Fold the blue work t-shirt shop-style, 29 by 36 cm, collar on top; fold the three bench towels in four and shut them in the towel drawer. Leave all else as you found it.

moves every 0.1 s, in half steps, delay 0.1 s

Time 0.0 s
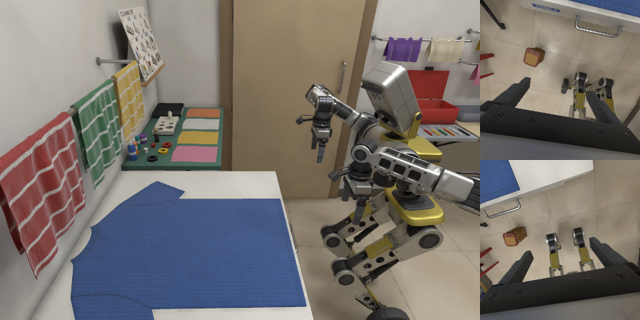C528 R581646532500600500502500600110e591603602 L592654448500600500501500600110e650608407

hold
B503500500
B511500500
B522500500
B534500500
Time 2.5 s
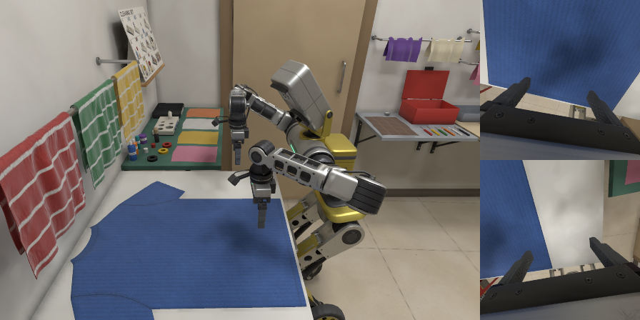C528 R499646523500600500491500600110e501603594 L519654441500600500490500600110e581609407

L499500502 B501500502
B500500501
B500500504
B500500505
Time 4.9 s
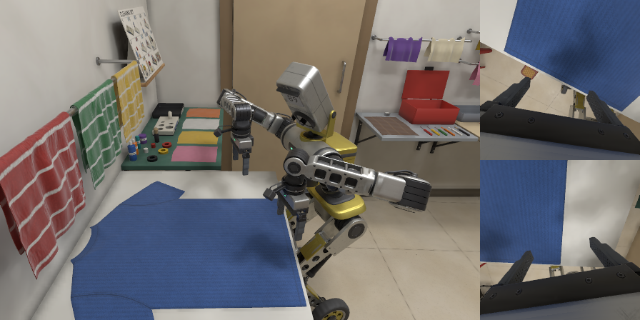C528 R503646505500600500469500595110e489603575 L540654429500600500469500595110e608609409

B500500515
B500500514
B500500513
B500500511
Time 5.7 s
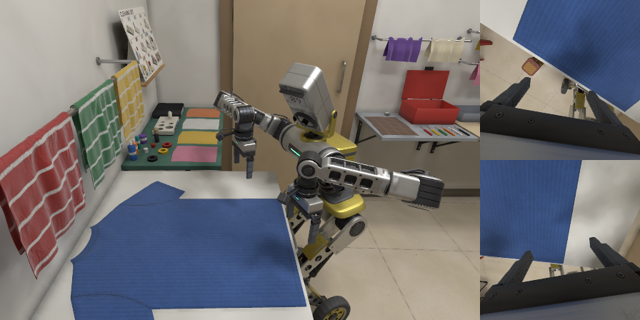C528 R505646499500600500462500593110e486603568 L548654426500600500462500592110e617609411

B500500504
B500500503
hold
hold
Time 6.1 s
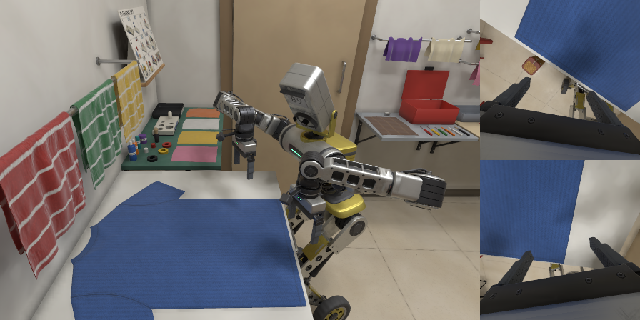C528 R505646498500600500461500592110e486603566 L549654426500600500461500592110e619608412

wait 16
B500500495
B500500482
B500500465
R499500502 L497500500 B500500450
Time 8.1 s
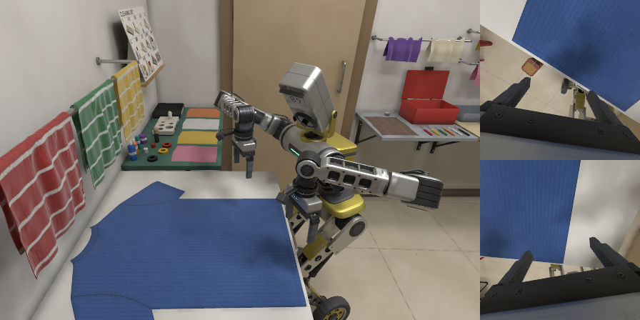C528 R504646500500600500464500593110e486603568 L545654427500600500464500593110e616608411

B500500440
R499500502 L499500502 B500500435
B500500435
B500500441
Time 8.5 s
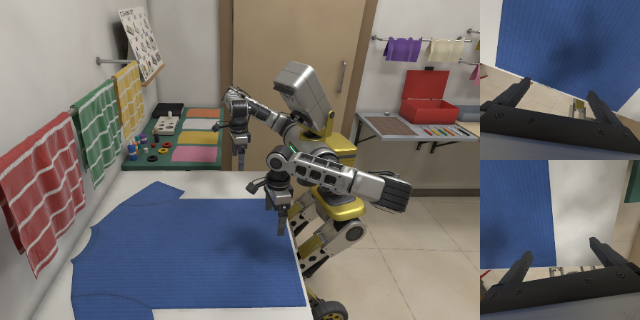C528 R500646516500600500482500598110e494603585 L526654436500600500481500598110e595608407

B500500452
B500500466
R501500498 L501500498 B500500483
hold
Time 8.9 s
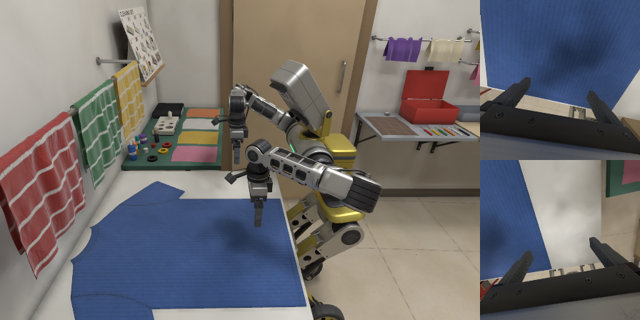C528 R498646527500600500495500600110e503603597 L514654444500600500494500600110e576608407

L501500498
hold
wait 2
R501500498
R506502495497502498500
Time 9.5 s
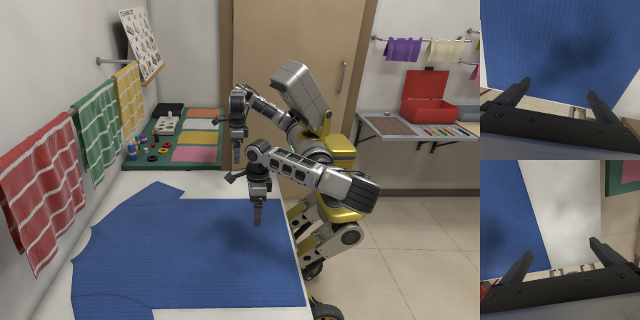C528 R498646527500600500495500600110e503603598 L515654444500600500494500600110e576608407

R514504488493504493500
R521504481488506486500e498506503
R528504471483510483500e498504506
R537504465481512479500e497508508
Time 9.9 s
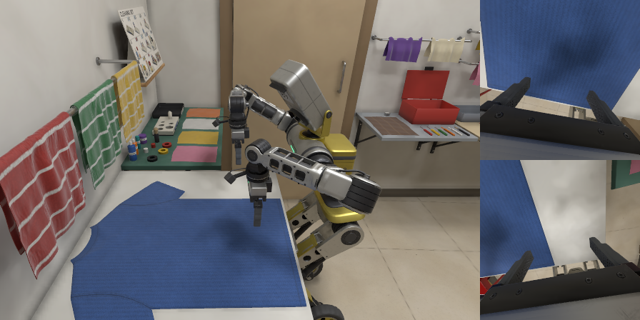C528 R501647524505600495498506600110e503604598 L515654444500600500494500600110e576608407

R544502458478516472500e495512507
R551494452474520464500e494516508
R554486448473524459500e495516511
R557476443472528453500e495518511
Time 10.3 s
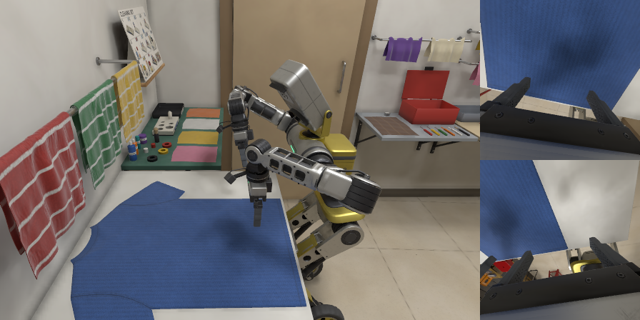C528 R510647515523594476513521597110e502606599 L515654444500600500494500600110e576608407

R557464440471534448500e494520513
R553450439472538439500e492522514
R545438439474542433500e492524514
R533428440477546425500e492528514
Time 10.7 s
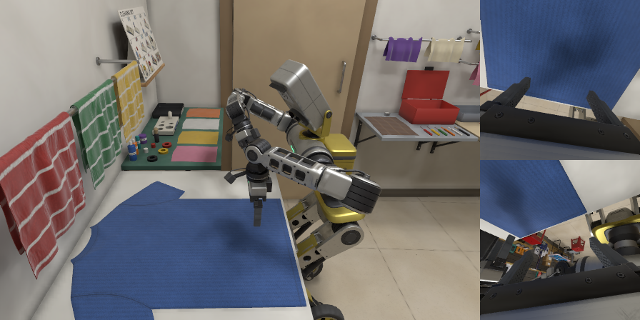C528 R523639502547572450546529584110e501610601 L515654444500600500494500600110e576608407

R516420443479548419500e494528515
R494416449483550412500e494530515
R472418453487552408500e494530515
R449424462490552403500e495530514
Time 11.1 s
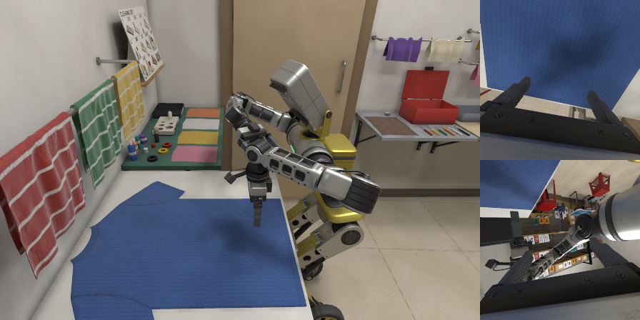C528 R526623490555531422582500558110e500615604 L515654444500600500494500600110e576608407

R429440469495552399500e495532514
R414460476500550395500e495534514
R407482486503550392500e496534512
R410510493506546391500
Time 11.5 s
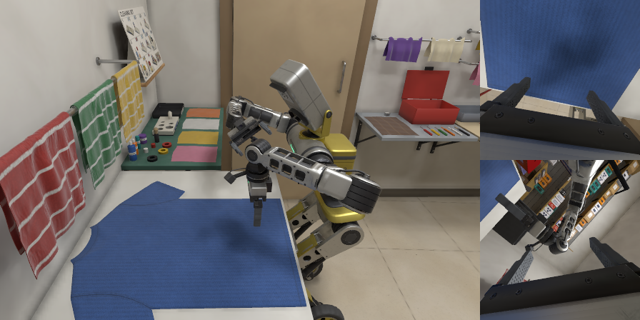C528 R512610483529495404575439526110e499622607 L515654444500600500494500600110e576608407

R421536498510542392500
R437560502514538393500
R461578504518534395500e494536498
R487592508520532399500e493540493
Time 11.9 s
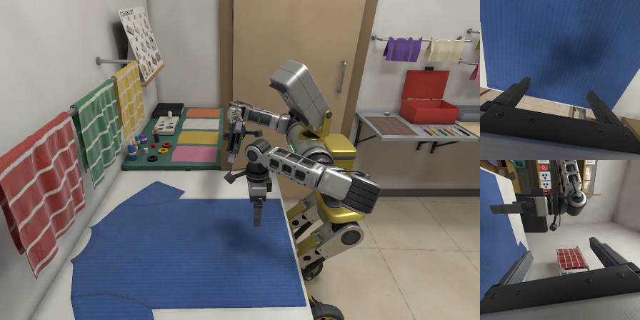C528 R495617482491494401509401505110e498628609 L515654444500600500494500600110e576608407

R514602512522528403500e494534491
R537602516526524408500e495532487
R555600522528520415500e494530484
R568596528530518423500e496530485
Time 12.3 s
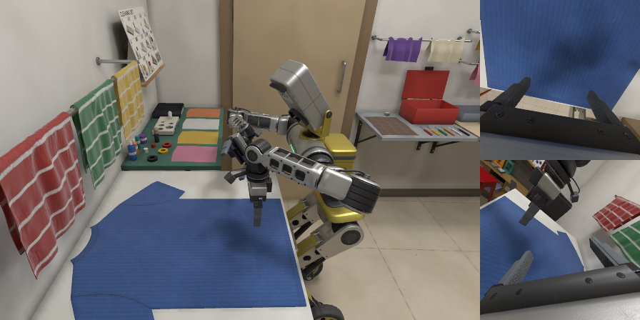C528 R497638485476524406439421495110e497636606 L515654444500600500494500600110e576608407

R573588535532516434500e497528483
R577576540531514441500e498528482
R575566543531514449500e498526482
R568556546530512457500e500524483
